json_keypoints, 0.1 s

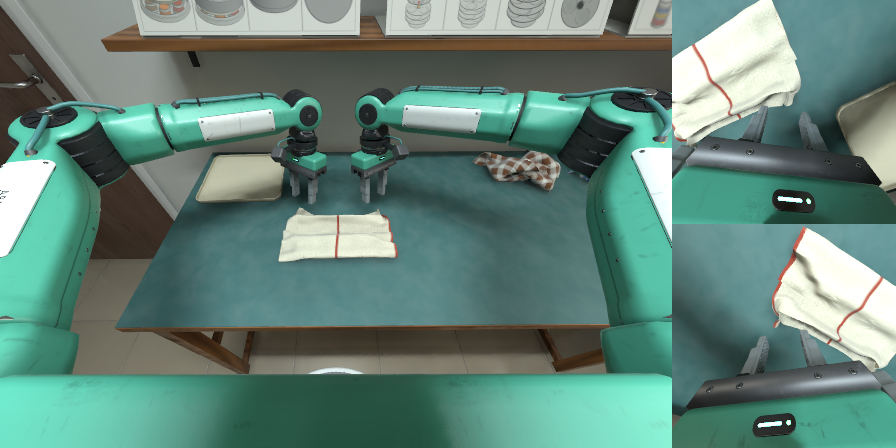R 599 -101 850, -20 -8 -98, -61 79 7, 47. L 597 85 848, -20 6 -98, 58 81 -7, 47. Base. Head 0 50. Camera 133 0 1286, 64 0 -77, 0 -100 0
{"right": {"points": [623.2, -91.7, 967.0, 619.4, -127.3, 847.6, 578.3, -74.5, 852.0]}, "left": {"points": [620.7, 77.2, 965.2, 616.7, 111.9, 845.6, 577.6, 57.4, 850.0]}, "base": [0.0, 0.0, 0.000], "head": [-0.002, 0.874]}

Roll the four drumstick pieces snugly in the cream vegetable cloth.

{"right": {"points": [628.9, -96.5, 962.9, 616.6, -134.2, 844.7, 583.7, -75.8, 848.6]}, "left": {"points": [626.4, 81.6, 961.5, 614.0, 117.7, 842.9, 583.5, 58.0, 846.9]}, "base": [0.1, 0.1, 0.000], "head": [-0.002, 0.871]}
